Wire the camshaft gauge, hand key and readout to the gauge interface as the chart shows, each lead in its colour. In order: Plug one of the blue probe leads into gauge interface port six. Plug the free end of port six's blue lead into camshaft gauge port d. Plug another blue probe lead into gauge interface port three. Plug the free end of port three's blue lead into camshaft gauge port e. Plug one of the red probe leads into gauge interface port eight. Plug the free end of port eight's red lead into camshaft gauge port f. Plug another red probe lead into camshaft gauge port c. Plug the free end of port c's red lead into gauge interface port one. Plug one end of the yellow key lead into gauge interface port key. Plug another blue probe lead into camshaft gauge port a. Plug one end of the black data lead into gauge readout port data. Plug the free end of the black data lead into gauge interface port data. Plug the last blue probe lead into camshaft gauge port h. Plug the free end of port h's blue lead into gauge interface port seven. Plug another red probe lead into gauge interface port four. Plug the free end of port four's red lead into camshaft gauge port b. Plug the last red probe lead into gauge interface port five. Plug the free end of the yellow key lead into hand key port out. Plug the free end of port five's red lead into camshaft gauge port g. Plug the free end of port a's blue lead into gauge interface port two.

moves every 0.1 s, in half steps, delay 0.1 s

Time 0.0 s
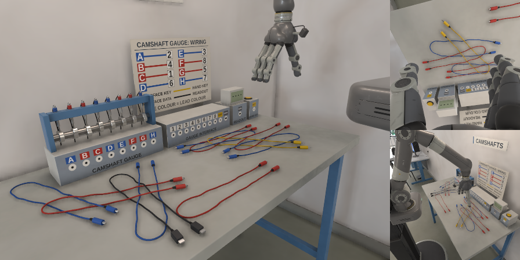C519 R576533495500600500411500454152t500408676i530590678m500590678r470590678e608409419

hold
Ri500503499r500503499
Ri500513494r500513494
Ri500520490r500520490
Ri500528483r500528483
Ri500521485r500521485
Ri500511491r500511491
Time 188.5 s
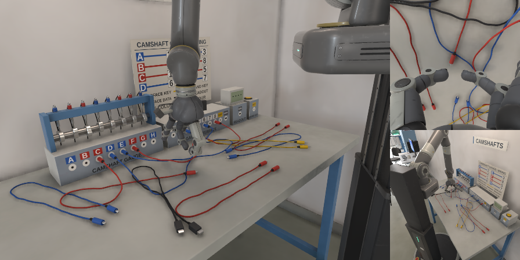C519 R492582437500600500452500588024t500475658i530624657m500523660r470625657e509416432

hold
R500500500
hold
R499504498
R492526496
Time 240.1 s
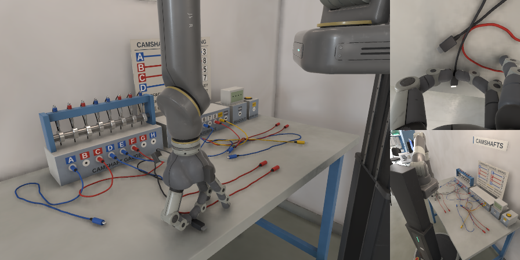C519 R493599376501600502563498577004t500483658i530599674m500510661r470601674e502431375

Rt500507496i500496502m500490494
Rt500505497i500497501m500492495
Rt500502499i500499500m500497499r500499500
R501504502t500499500i500500499m500501500r500501500
Rt500496501i500500501m500506502r500500501
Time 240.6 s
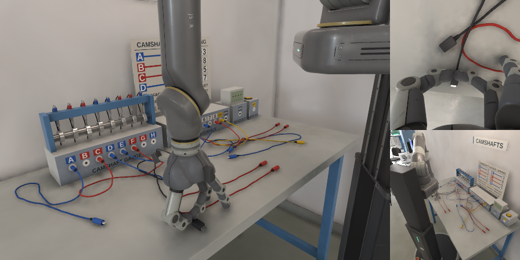C519 R493599376501600502563498577000t500485657i530598674m500507659r470601674e503431374

R500502500t500494501i500500501m500507501r500499500
R500494500t500494501m500506501r500500499
R500486500t500498500i500513493m500507500r500507495
R498472501i500517489m500504500r500518488
R498456501i500517489r500518488
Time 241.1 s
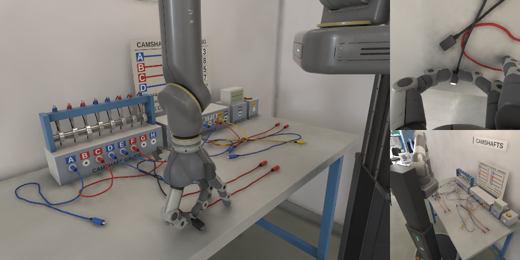C519 R493597376501600501563499577014t500479658i530606671m500516660r470606671e503430377

R500444500i500513490r500514490
R502440499i500509493r500507494
R508458497i500506495r500504497
R513484495r500502498
R510498499
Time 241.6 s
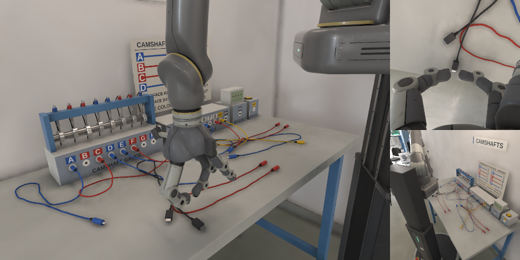C519 R494584376500600500564500577015t500480658i530624658m500518660r470622660e512418372

hold
hold
R496526508500512500500
R494550513500522500500
R494556515500524500500
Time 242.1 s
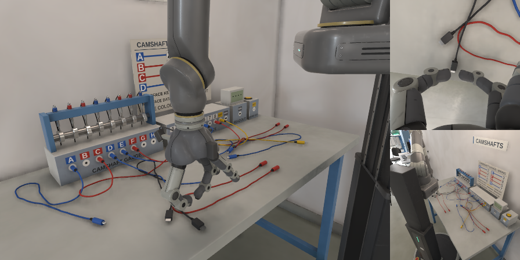C519 R495588377500600500568500573015t500480658i530625657m500518660r470625657e510419373

R495546510500522500500
R498536507500514500500
R499526503
R498520501498502501500
R500514500
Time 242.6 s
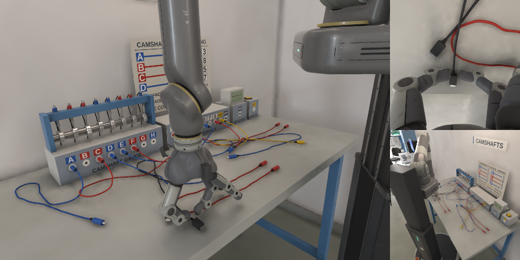C519 R494598379501600500577499564015t500480658i530625657m500518660r470625657e500430384

hold
R500502500
hold
hold
Rt500505500m500495500
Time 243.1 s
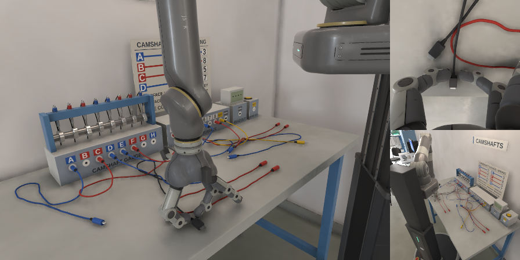C519 R494600379500600500577500563015t500480658i530625657m500518660r470625657e498432388

hold
R502502499t500505500m500495500
R502502499t500504500m500495500
R500500500t500504500m500495500
Rt500504500m500495500
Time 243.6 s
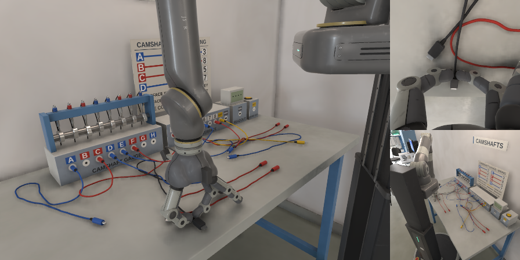C519 R494600379500600500577500563003t500485658i530625657m500511660r470625657e498433389

R498498501t500505499
R500496500t500500499m500498499
R500492500t500501498i500499501m500495497r500498502
R500486500t500502497i500495504m500493495r500493506
R500478500t500504497i500493506m500492495
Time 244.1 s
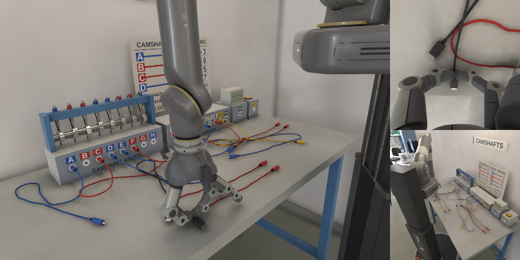C519 R494599379500600500578500563000t500487658i530624658m500508661r470624658e498432388

R500472500t500505497i500493506r500492506
R503470501i500492506m500492495r500492506
R501474502t500506497i500493505m500491495r500492506
R501486502i500495504m500490494r500492505
R500496500t500507497i500493504m500489494r500493505
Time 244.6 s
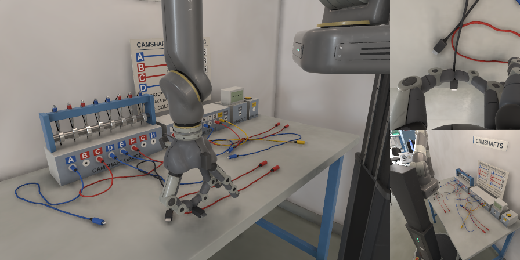C519 R494592379500600500578500563000t500487658i530613667m500508660r470613667e504425382

Rt500507496i500494504m500488493r500493504
Rr500493504
Rt500507496i500494503r500496502
Ri500495503r500495502
R496486506
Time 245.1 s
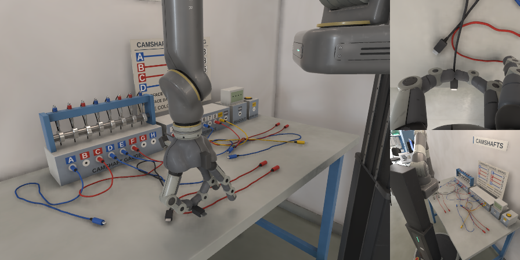C519 R494592379500600500577500563000t500487658i530604672m500508661r470602673e504424380

R486460513i500496502r500495502
R477442531500496500500i500497501r500496502
R471442558502492499500
R475456587502482499500t500505497i500498501m500491495r500499500
R486476606499468498500t500503498i500501499m500495497r500505498
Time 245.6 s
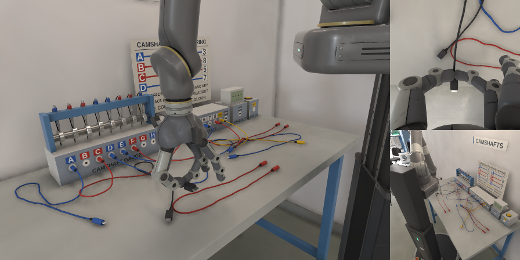C519 R488580388500600500574500567000t500488658i530599674m500508660r470596676e512416374

R495490616499458498500i500506496r500510495
R500496616500452500500i500509495r500511494
R507498612498448501500i500509495r500509495
R514498609497448499500i500507496r500507496
R524496606499448498500
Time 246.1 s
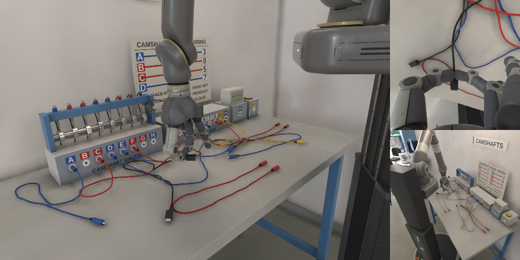C519 R488577419501600500539500592000t500488658i530608670m500508660r470608670e508413402

R532490601500448500500
R534484600500448500500
R530480600499448498500i500502499r500502499
R525474599499448498500
R527470597500448500500
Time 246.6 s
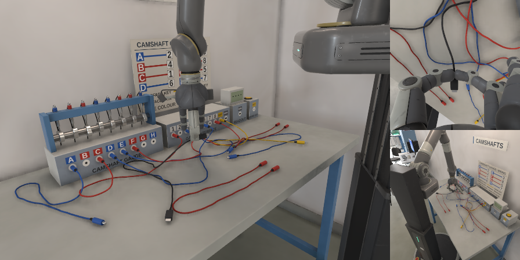C519 R496574447502600500489501599000t500488658i530612667m500508660r470612667e513409428

R530468595502448499500r500502498
R531468597501448497500
R534472594499450498500
R541478594499450498500r500499501
R550486591501448497500
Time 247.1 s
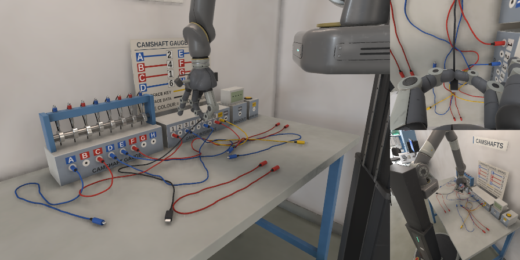C519 R505565474502600501442501582000t500488658i530612667m500508660r470614665e526404445

R558492588502448499500
R564500582500448500500
R571506579500448500500r500500499
R575510576502448499500
R574512574502448499500t500504498i500498501m500493496r500499501
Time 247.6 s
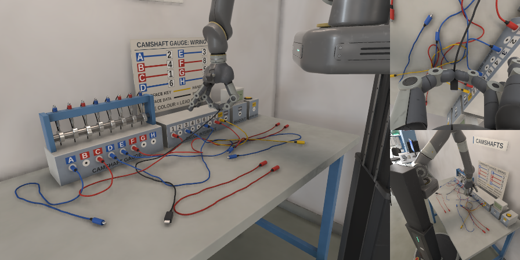C519 R522565497502600502410501543000t500488658i530612667m500508660r470612667e541404463

R573512572500448500500t500503498m500494497r500498502
R574512574500448500500
R576514573502448499500i500501499r500499500
R574512574502448499500
R572512575502448499500t500504498i500499501m500493496r500499500
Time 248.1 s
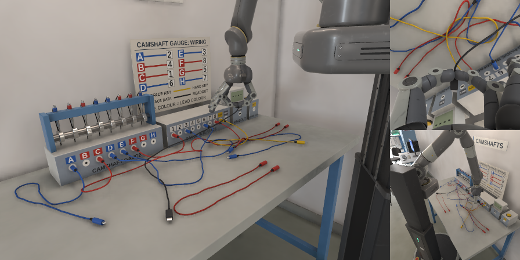C519 R541568515501600503400501498000t500488658i530610668m500508661r470610668e561409478

R575512576503448501500i500497502m500492495r500497502
R575516576501448502500i500496503
R570520575500448500500t500505497i500496503r500496502
R555536574502450499500i500495503m500491495r500496502
R533554573503456501500t500506497m500490494r500496503
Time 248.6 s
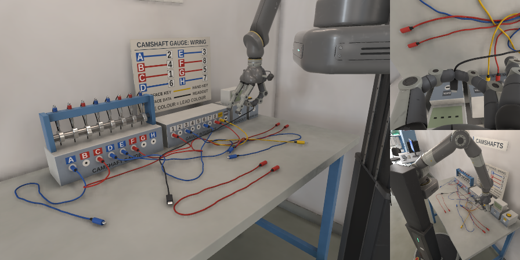C519 R562573538499600504416501446000t500488658i530607670m500508660r470606670e585418489

R512562561503466501500m500489494r500496503
R498558543502480499500t500507496i500496502m500489493r500495503
R488546527502490499500i500495502m500488493
R486532515i500494503r500496502
R492518509i500495502r500496502
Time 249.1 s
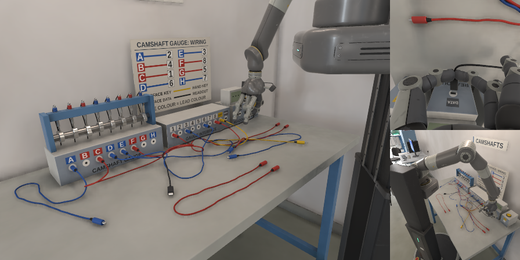C519 R563588551498600503431501428000t500488658i530600674m500508661r470600674e592437498

hold
R498500501
R498500501502498499500i500498501r500498501
R500500500
hold
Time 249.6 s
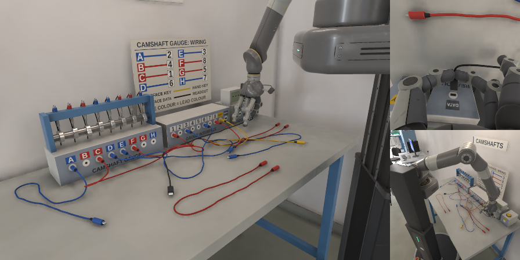C519 R563590552498600504431502428000t500488658i530595676m500508661r470596676e590439499

R499500503502500499500
R494504506506502494500
R490506508511502490500
R488506508513502489500
R492504507509502490500
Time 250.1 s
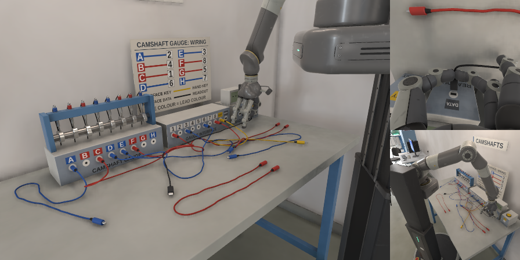C519 R562591553502600509431508428000t500488658i530594676m500508661r470596676e584438499

R494502506
R494500508
R496500506
R496500506
R499498504
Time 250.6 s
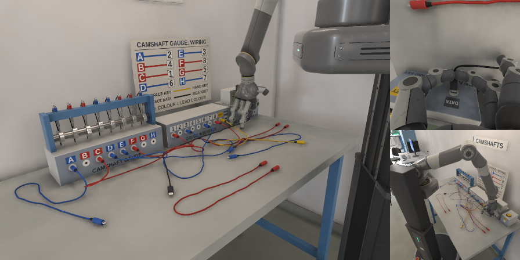C519 R560591555506599513430513429000t500488658i530594676m500508661r470596676e577438499

R502496506
R504496507
R499496504
R496494499
R490490497
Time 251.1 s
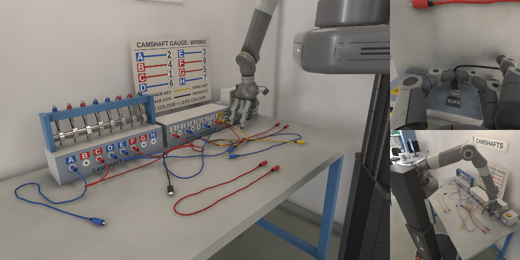C519 R560591555506599513431513429000t500488658i530594676m500508661r470596676e577439499

R488486496
R488488496
hold
hold
hold
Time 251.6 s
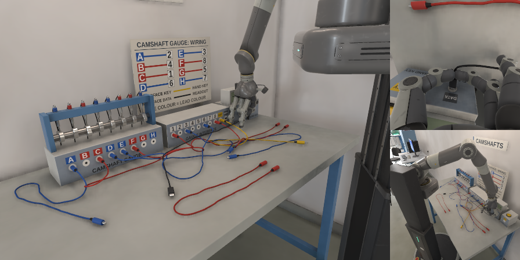C519 R559589554507599513430514430000t500488659i530594676m500508661r470596676e576437498

R491498505
R487498506
R485496511
R481496517
R477496520
R475496521
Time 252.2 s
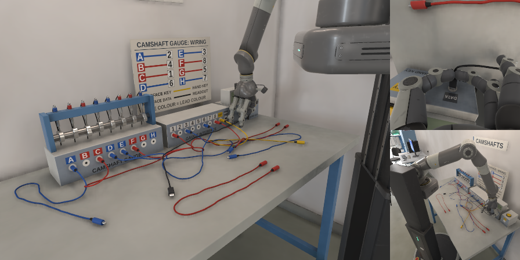C519 R559589554507599512430513430000t500488659i530594676m500508661r470596676e576437498

R475496521
R477496519
R489498504
R493496498
R497498497
